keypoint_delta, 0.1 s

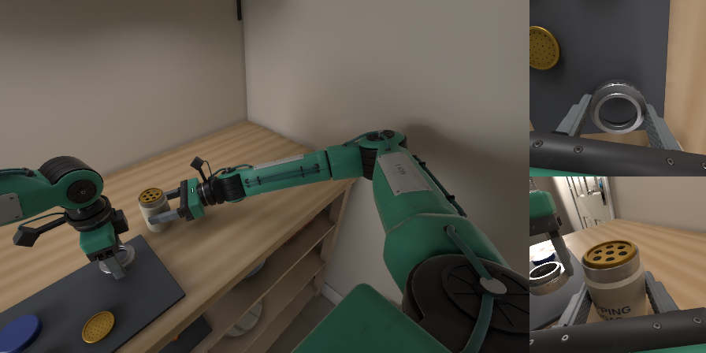R -281 452 451, -95 18 -25, -26 0 97, 65. L -313 458 311, 0 100 0, -49 0 87, 67. Base. Camera 504, 0 61 79, 100 0 0

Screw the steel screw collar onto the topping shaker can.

R500503500498500510503501491 L501457504501499489500500511 B500500500
